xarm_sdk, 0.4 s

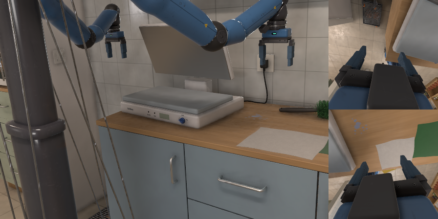R 646 -422 264, 0 0 -100, 0 -100 0, 94. L 647 422 272, 0 0 -100, 0 -100 0, 94. Camera -633 -892 485, 75 60 -28, 61 -79 -7
right.set_servo_cartesian([646.0, -422.1, 264.3, 180.0, 0.0, 0.0])
right.set_gripper_position(850)
left.set_servo_cartesian([646.8, 422.4, 272.0, -180.0, 0.0, 0.0])
left.set_gripper_position(850)

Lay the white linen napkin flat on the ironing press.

right.set_servo_cartesian([645.3, -422.1, 262.9, 179.9, -0.5, 0.0])
left.set_servo_cartesian([643.5, 418.4, 264.5, -180.9, -1.8, -2.5])
left.set_gripper_position(796)
